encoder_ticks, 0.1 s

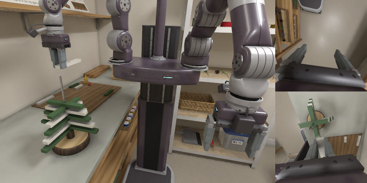R joints 38 0 16 118 -1 45 145, 296 -375 363, 0 -2 -100, -5 -100 2, 23. L joints 7 38 13 90 0 40 -7, 500 246 239, 0 0 -100, 0 100 0, 94. Torso joints 876. Base. Camera 867 81 531, -90 -19 -39, -22 98 2
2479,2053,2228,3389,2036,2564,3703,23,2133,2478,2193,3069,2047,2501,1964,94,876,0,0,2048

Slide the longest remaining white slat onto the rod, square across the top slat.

2439,2078,2217,3353,2046,2586,3734,0,2133,2477,2193,3069,2047,2501,1963,94,876,0,0,2048
